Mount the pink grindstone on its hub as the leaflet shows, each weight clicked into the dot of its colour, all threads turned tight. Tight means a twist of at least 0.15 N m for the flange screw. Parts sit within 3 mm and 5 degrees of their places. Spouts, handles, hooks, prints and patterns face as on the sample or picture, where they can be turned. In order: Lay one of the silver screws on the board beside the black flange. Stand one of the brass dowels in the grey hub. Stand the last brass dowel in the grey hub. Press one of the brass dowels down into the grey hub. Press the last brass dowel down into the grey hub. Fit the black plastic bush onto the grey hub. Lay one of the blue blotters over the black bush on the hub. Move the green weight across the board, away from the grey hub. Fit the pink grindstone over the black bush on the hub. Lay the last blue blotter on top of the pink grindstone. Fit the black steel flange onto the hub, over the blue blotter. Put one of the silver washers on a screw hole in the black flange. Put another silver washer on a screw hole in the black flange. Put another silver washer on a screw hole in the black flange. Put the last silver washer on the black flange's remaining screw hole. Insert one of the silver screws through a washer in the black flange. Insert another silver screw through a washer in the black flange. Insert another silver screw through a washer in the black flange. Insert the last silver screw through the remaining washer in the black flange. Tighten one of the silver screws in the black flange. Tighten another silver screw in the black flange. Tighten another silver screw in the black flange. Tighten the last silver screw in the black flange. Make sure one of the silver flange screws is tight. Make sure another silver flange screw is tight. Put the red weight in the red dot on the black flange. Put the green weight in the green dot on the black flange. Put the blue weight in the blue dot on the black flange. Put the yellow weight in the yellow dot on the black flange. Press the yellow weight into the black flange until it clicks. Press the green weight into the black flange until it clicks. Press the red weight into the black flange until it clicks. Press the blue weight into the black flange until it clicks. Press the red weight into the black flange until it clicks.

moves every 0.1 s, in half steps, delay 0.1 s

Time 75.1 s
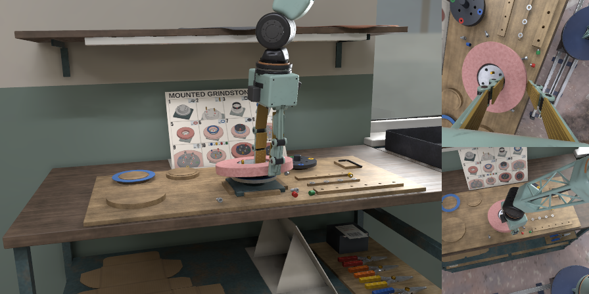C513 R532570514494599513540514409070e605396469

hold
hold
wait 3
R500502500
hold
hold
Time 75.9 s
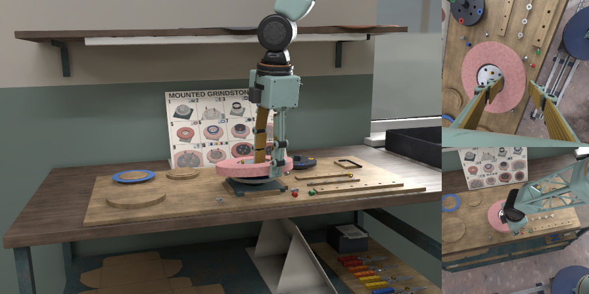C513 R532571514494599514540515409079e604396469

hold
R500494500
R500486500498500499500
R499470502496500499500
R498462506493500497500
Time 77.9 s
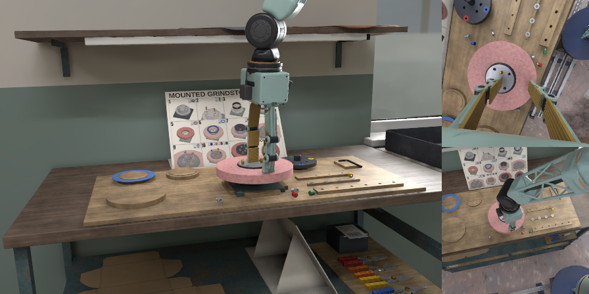C513 R528569520496599509540510409079e602399474

R500494500500500500540
R499488502500500500540
R488478508500496500540
R474476518501490498540
R447480537503480497539
R420490556504470495500
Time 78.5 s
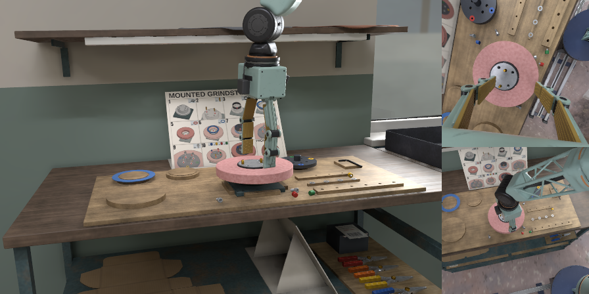C513 R526566521496599509542510410115e602398474

R397498569504462495500
R383502572506456496500
R378502570509454495500
R379502566510454495500
R381502561510454497500
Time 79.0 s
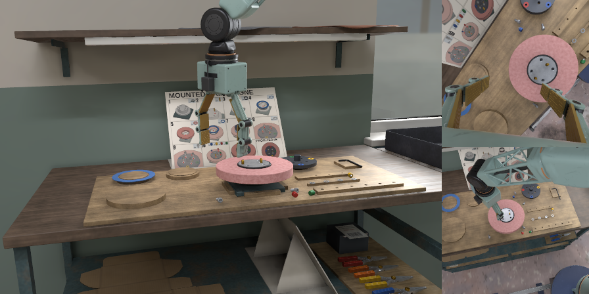C513 R498564538499599511572509432146e585413483

R381502556509452499500
R381504550509452499500
R384502544512452498500
R387504537512454498500
R385508530512454498500
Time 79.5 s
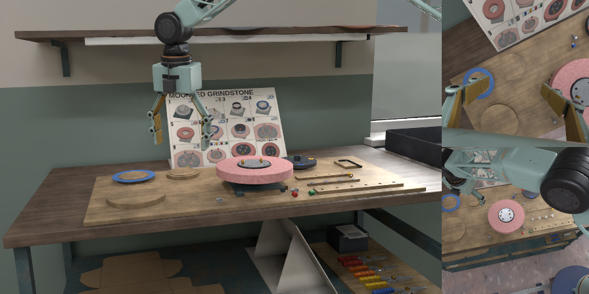C513 R467564552499599515595505470146e566437490

R386520526513454501500
R391534521513454501500
R402552515513458501500
R415566507513464501500
R440564504509474504500
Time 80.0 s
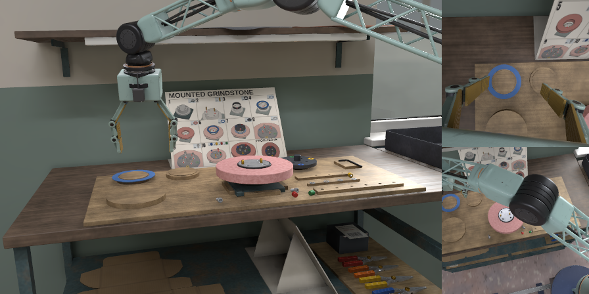C513 R439570558496598521599501511146e548466492

R464552503507486505500
R482532502
R492518499503498503500
R498506499
hold
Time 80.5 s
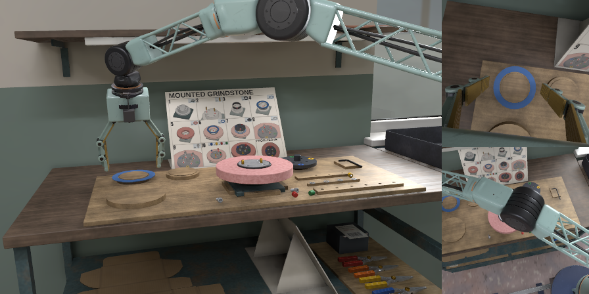C513 R430582558493597525597501524146e542478491

hold
hold
R500500500
hold
hold
R499502502
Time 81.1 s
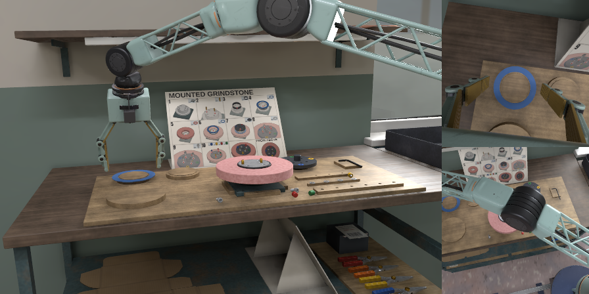C513 R430582558493597525597501524146e542476491

R499506502
R501512503
R501518503
R499520502
R499520502
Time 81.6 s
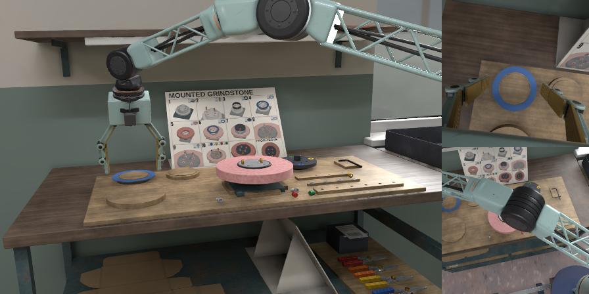C513 R430585559493597525597501524146e542478492

R500512500
R500506500
hold
R500500500500500500485
hold
